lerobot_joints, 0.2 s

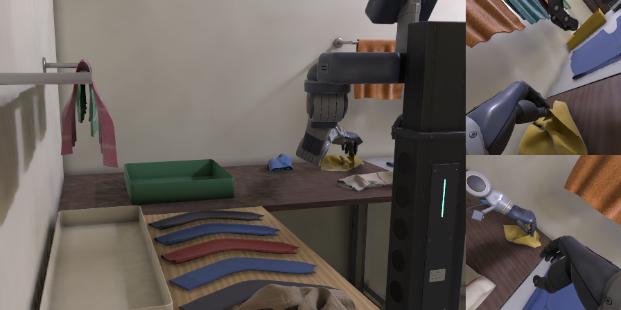R joints 57 50 -35 87 65 -88 -19, 542 -330 142, 9 26 -96, 92 34 18, 40, tips 15 19 124, 21 74 126, 4 74 126, -13 75 122, -28 77 109. L joints -18 58 -30 36 57 -25 -44, 686 -196 60, 42 -34 -84, -46 72 -52, 0, tips 14 -44 125, 21 -56 127, 4 -47 126, -13 -47 121, -28 -49 109. Torso joints 475. Base. Camera -1263 833 468, 95 -25 -19, -25 -97 0
{"right_j1.pos": 56.5, "right_j2.pos": 49.8, "right_j3.pos": -34.9, "right_j4.pos": 86.8, "right_j5.pos": 64.7, "right_j6.pos": -87.6, "right_j7.pos": -18.8, "right_grip.pos": 42, "right_thumb_x.pos": 14.8, "right_thumb_y.pos": 19.1, "right_thumb_z.pos": 124.4, "right_index_x.pos": 21.1, "right_index_y.pos": 74.4, "right_index_z.pos": 125.6, "right_middle_x.pos": 4.0, "right_middle_y.pos": 74.1, "right_middle_z.pos": 125.6, "right_ring_x.pos": -12.7, "right_ring_y.pos": 75.2, "right_ring_z.pos": 122.0, "right_little_x.pos": -27.7, "right_little_y.pos": 76.9, "right_little_z.pos": 108.9, "left_j1.pos": -17.7, "left_j2.pos": 57.6, "left_j3.pos": -29.9, "left_j4.pos": 36.5, "left_j5.pos": 57.3, "left_j6.pos": -25.2, "left_j7.pos": -43.7, "left_grip.pos": 0, "left_thumb_x.pos": 14.1, "left_thumb_y.pos": -43.7, "left_thumb_z.pos": 125.4, "left_index_x.pos": 20.9, "left_index_y.pos": -55.6, "left_index_z.pos": 126.9, "left_middle_x.pos": 4.0, "left_middle_y.pos": -47.1, "left_middle_z.pos": 125.8, "left_ring_x.pos": -13.0, "left_ring_y.pos": -47.4, "left_ring_z.pos": 121.4, "left_little_x.pos": -27.7, "left_little_y.pos": -48.9, "left_little_z.pos": 109.3, "t1.pos": 475.4, "forward.pos": 0.0, "left.pos": 0.0, "turn_left.pos": 0.0}

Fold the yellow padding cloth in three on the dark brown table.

{"right_j1.pos": 56.5, "right_j2.pos": 49.8, "right_j3.pos": -34.9, "right_j4.pos": 86.8, "right_j5.pos": 64.7, "right_j6.pos": -87.6, "right_j7.pos": -18.8, "right_grip.pos": 42, "right_thumb_x.pos": 14.8, "right_thumb_y.pos": 18.9, "right_thumb_z.pos": 124.4, "right_index_x.pos": 21.1, "right_index_y.pos": 74.5, "right_index_z.pos": 125.5, "right_middle_x.pos": 4.0, "right_middle_y.pos": 74.2, "right_middle_z.pos": 125.6, "right_ring_x.pos": -12.7, "right_ring_y.pos": 75.3, "right_ring_z.pos": 122.0, "right_little_x.pos": -28.0, "right_little_y.pos": 77.1, "right_little_z.pos": 108.9, "left_j1.pos": -16.5, "left_j2.pos": 57.2, "left_j3.pos": -30.3, "left_j4.pos": 40.9, "left_j5.pos": 51.7, "left_j6.pos": -27.7, "left_j7.pos": -36.5, "left_grip.pos": 0, "left_thumb_x.pos": 16.5, "left_thumb_y.pos": -66.1, "left_thumb_z.pos": 117.0, "left_index_x.pos": 19.8, "left_index_y.pos": -41.0, "left_index_z.pos": 121.5, "left_middle_x.pos": 4.6, "left_middle_y.pos": -41.7, "left_middle_z.pos": 123.0, "left_ring_x.pos": -12.9, "left_ring_y.pos": -47.8, "left_ring_z.pos": 121.4, "left_little_x.pos": -27.9, "left_little_y.pos": -49.1, "left_little_z.pos": 109.2, "t1.pos": 475.4, "forward.pos": -0.1, "left.pos": -0.1, "turn_left.pos": 0.0}
